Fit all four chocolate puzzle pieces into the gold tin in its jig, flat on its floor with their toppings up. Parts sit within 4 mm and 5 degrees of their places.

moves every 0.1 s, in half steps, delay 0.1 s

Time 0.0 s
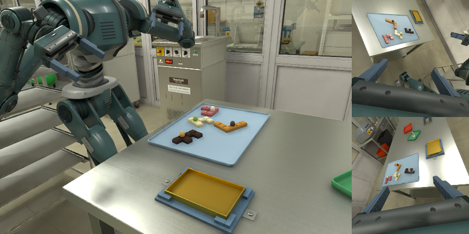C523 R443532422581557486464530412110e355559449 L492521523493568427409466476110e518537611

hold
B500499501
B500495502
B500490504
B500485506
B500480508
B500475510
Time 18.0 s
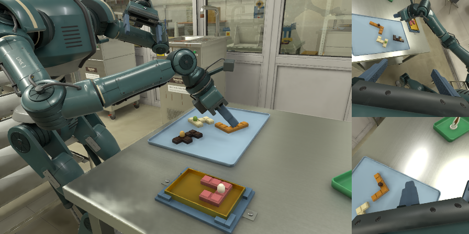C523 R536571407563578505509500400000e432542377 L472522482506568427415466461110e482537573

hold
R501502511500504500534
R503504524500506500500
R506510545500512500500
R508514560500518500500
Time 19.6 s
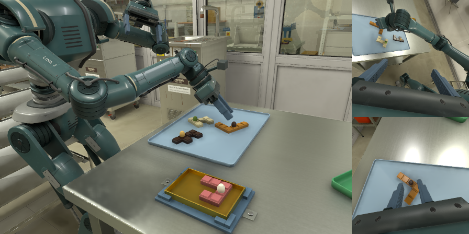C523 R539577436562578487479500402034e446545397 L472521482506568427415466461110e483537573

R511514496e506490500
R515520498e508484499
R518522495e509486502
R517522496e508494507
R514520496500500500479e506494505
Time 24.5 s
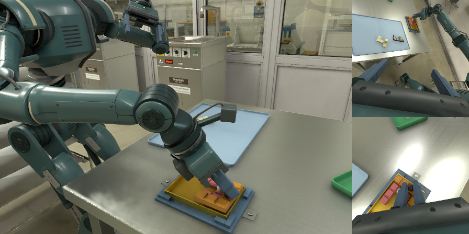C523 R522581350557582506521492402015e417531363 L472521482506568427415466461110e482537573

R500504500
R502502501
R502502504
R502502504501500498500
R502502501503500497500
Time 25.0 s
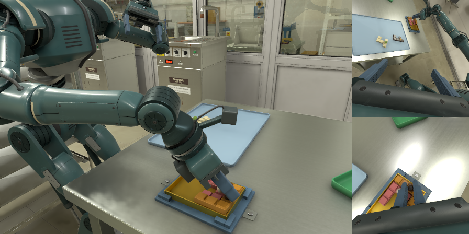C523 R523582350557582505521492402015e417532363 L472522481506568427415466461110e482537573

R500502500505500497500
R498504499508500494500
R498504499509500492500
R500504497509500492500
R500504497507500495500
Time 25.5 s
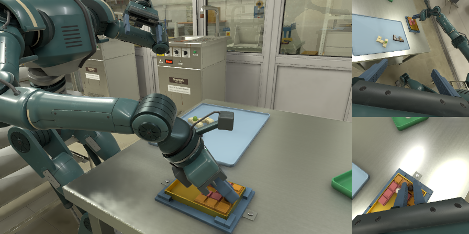C523 R522583350561579511520498402015e416533363 L472521482506568427415466461110e482537573

R500506500505500497500
hold
hold
hold
R500504500500500500508
hold
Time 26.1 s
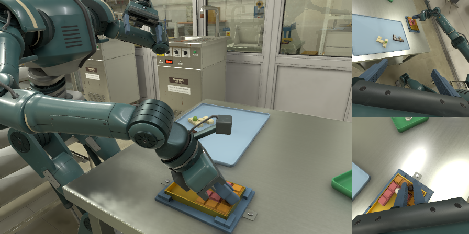C523 R522583350562577513520500402015e416534363 L472521482506568427415466461110e482537573

hold
hold
R499496502
R499490502
R499480502
R499472507
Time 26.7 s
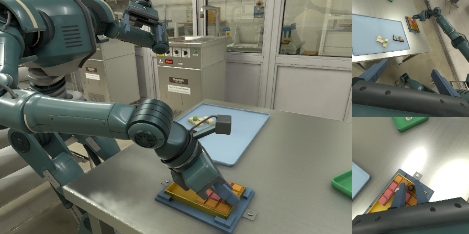C523 R522582350562577513520500402023e415533362 L472521482506568427415466461110e482537573

R493470523
R486474546501500498500
R477480568500498497511
R474486587500498497500
R471490597501498496500
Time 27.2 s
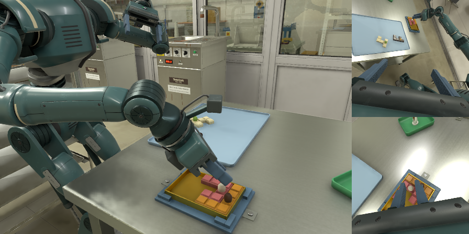C523 R518575361563576513521499402031e407531359 L472521481506568427415466461110e482537573

R470492601501498496500
R468496600501498496500
R468498600
R468500603503496497500
R470502601501496496500
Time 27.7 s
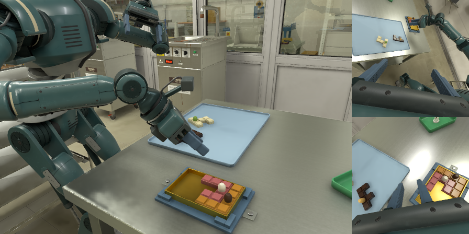C523 R510574387566574514522500402034e400532358 L472521482506568427415466461110e482537573

R470506601
R468508600501498496500e506518508
R469508595e511520509
R473510588501498496500
R478510574
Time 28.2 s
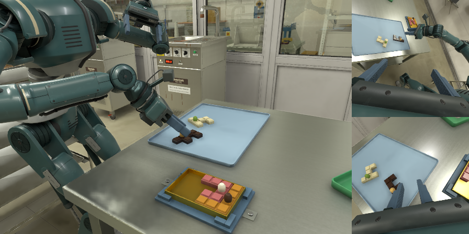C523 R501575412568571517524500403034e402537360 L472521482506568427415466461110e483537573

R483510552
R490504529500498500500
R497502513
hold
R500500500
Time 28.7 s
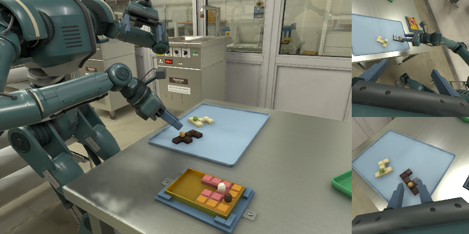C523 R498576422569571518525500403034e404541362 L472521482506568427415466461110e483537573

hold
R503504500
R506510502
R509518505
R513524506
R516526506
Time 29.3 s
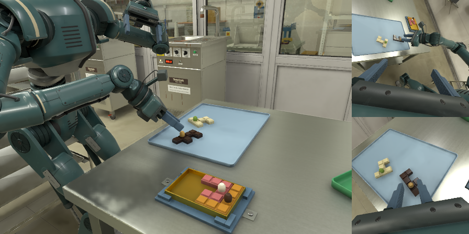C523 R499579423569571518525500403034e405543363 L472521482506568427415466461110e483537573

R513524506
R509520505500500500479
R504516501
R503508500
hold
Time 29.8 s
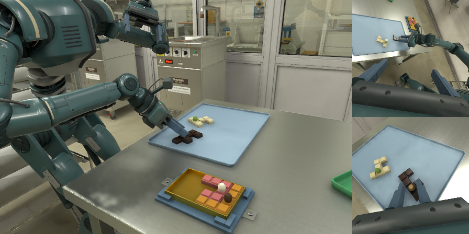C523 R502584424569571518525500403020e406545365 L472521482506568427415466461110e483537573

hold
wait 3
R500486500
R500472500
R500454494
R499448483
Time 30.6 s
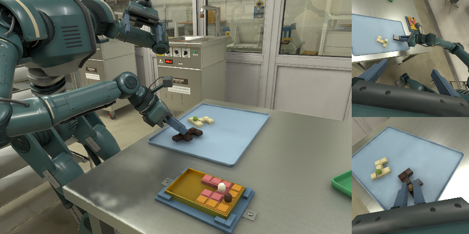C523 R502580424569571518525500403014e407544364 L472521482506568427415466461110e482537573

R499450456500496500500
R496464429500492500500
R494482407500488500500e447440464
R493492393503486500500
R493498384503486500500
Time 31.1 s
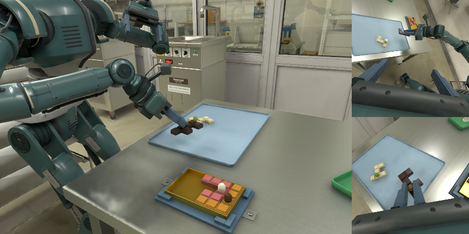C523 R501572408567571522531500405014e397531357 L472521482506568427415466461110e482537573

R493496384501486498500
R491498386498486499500
R492500389498486499500
R491506399500488500500
R493510411500488500500
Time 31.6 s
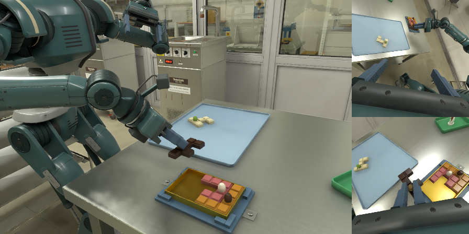C523 R500572378564570530542500409014e389524354 L472521482506568427415466461110e482537573

R495514437500492500500
R498512460500494500500
R499506480
hold
hold
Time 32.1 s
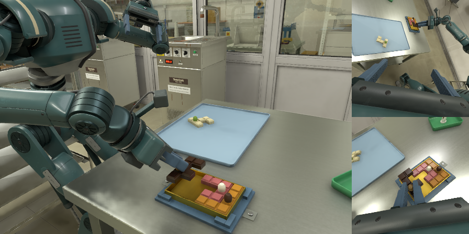C523 R499574365563570534547500412014e390526354 L472521482506568427415466461110e482537573

R500500503
hold
hold
R499504502
R500508503
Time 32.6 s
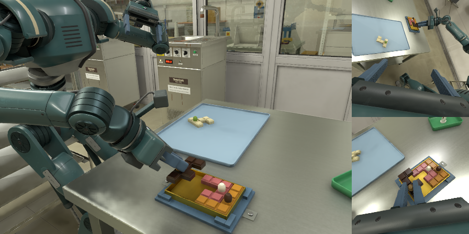C523 R499574366563570534547500412014e390526354 L472521482506568427415466461110e482537573

R499514504
R499520504
R499522502
R500522500
R500520500
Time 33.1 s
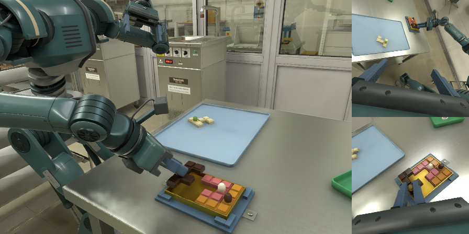C523 R499579366563570534547500412014e390527355 L472521482506568427415466461110e482537573

R500518500
R498514499
R500512500
R500508500
R500506500
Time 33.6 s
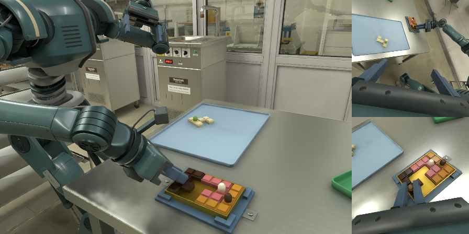C523 R499583366563570534547500412014e390529355 L472521482506568427415466461110e482537573

hold
hold
R500502500499500502508
hold
hold
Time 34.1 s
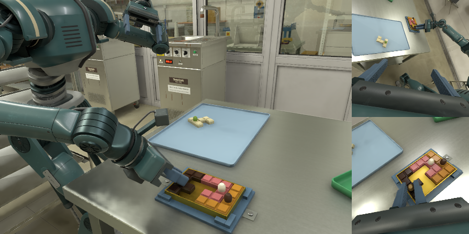C523 R499583366562571533547500412022e390529355 L472521482506568427415466461110e482537573

hold
R500496500
R500488500
R502478504501498498500
R502470513
R505472531500492500500
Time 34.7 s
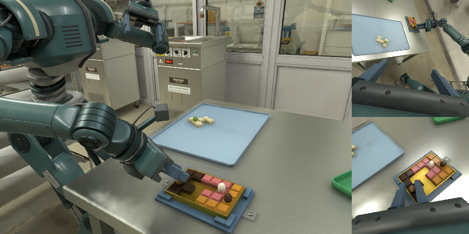C523 R499579368562570534548500412022e390527355 L472521482506568427415466461110e482537573

R509476556500486500500
R515484583502480501512
R516488600502476501500
R518492609500474500500
R518496609501474498500
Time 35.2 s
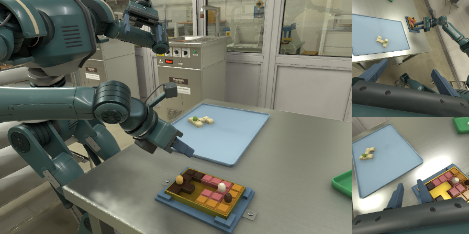C523 R502575388555570545563500422034e396530356 L472521482506568427415466461110e482537573

R520496611501474498500e549518514
R518498612501472498500e555516516
R518500612500472500500
R518504612500474500500
R517506611502474501500
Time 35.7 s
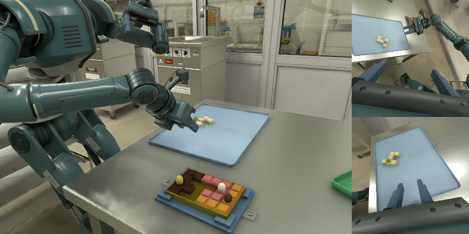C523 R506574417544570557580500439034e411535361 L472521482506568427415466461110e483537573

R517506611503474500500
R518510607501474498500
R518512598501476498500
R514510581500480500500
R508506558500486500500
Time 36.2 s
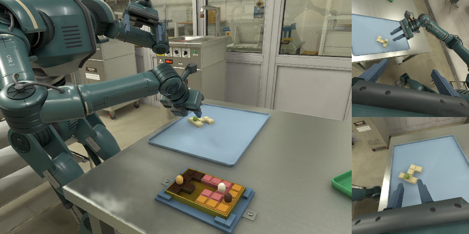C523 R510577443530569566591500458034e426540372 L472521482506568427415466461110e483537573

R505504534500492500500
R501502514
R500500503
hold
hold
R503506503
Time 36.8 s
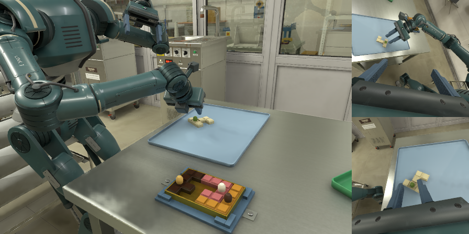C523 R511577448528569567592500461034e429541374 L472521482506568427415466461110e483537573

R505514507
R506522511
R508524512
R507524514
R504522511500500500479
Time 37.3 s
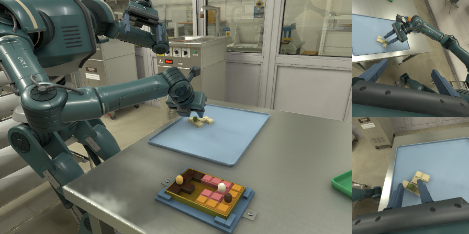C523 R512582451528569567592500461034e431543377 L472521482506568427415466461110e483537573

R503516505
R503510503
hold
hold
R500490500500500500497
R500476500
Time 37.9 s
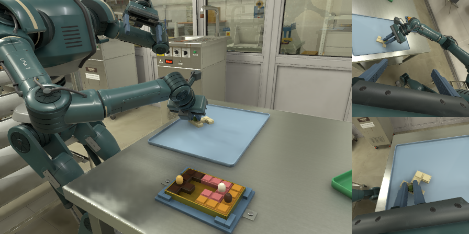C523 R513584452528569567592500461014e431544378 L472521482506568427415466461110e483537573

R501456498500502500500
R500446494500506500500
R500450484500514500500
R500464473500522500500
R499482465500530500500
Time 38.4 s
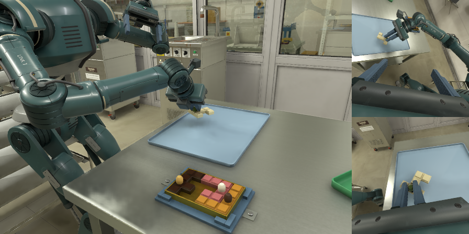C523 R513573449532569565589500455014e430539374 L472521482506568427415466461110e483537573

R500492457500536500500
R500500455501538498500
R500500455501540498500
R500500455500540500500
R500500455498540499500
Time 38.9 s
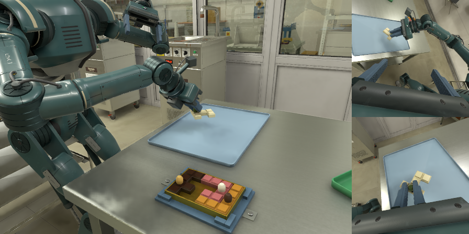C523 R513572438552569551570500429014e421538367 L472521481506568427415466461110e483537573

R498500453498540499500
R498500453500540500500
R500500452500540500500
R500502455500540500500
R498500453500540500500
